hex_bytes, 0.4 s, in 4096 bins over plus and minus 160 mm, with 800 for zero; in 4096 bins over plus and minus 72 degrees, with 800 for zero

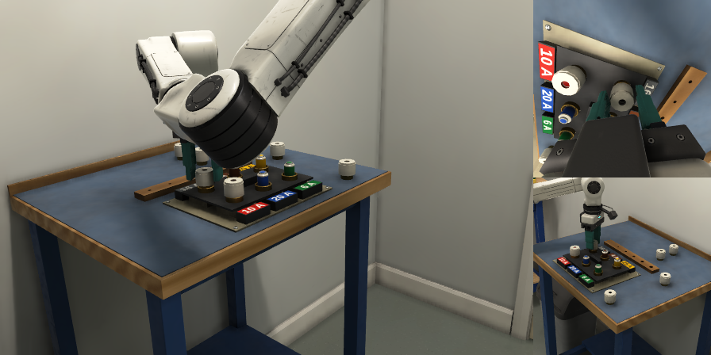R -129 311 946, 0 100 0, -97 0 23, 43. Base. Camera 373, -1 32 95, 100 3 0

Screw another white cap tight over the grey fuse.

8048028028057FD676BB2800800800
